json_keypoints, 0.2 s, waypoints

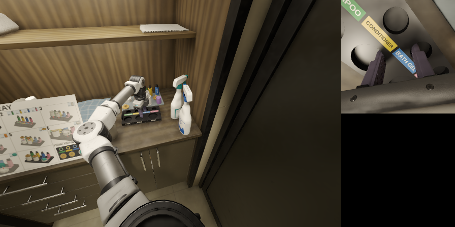R 883 67 106, 1 0 -100, 90 -43 0, 41. Base. Camera 253 -13 649, 74 -12 -67, -16 -99 0
{"arm": {"points": [882.4, 66.4, 226.5, 855.3, 79.7, 106.3, 910.6, 53.4, 106.6]}, "base": [0.0, 0.0, 0.000]}

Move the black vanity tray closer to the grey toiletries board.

{"arm": {"points": [882.4, 66.2, 225.5, 860.2, 77.4, 105.4, 905.8, 55.7, 105.5]}, "base": [0.0, 0.1, 0.000]}
